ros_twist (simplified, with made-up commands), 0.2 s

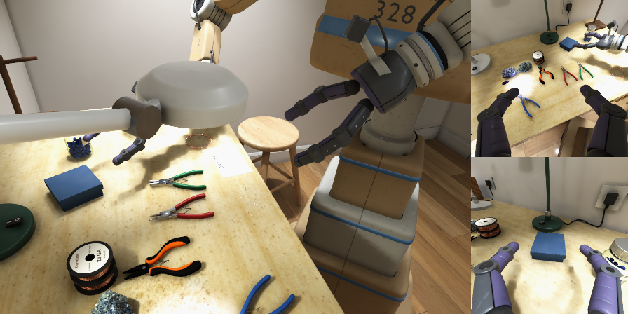R 406 -532 82, 93 -26 -28, -27 -96 0, 102, tips 0 -60 146, 0 59 147. L 417 -126 248, 34 -68 -65, -90 -43 -2, 102, tips 0 60 146, 0 -59 146. Camera 802 -35 470, -74 -35 -57, -46 89 4

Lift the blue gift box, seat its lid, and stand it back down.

finished: true
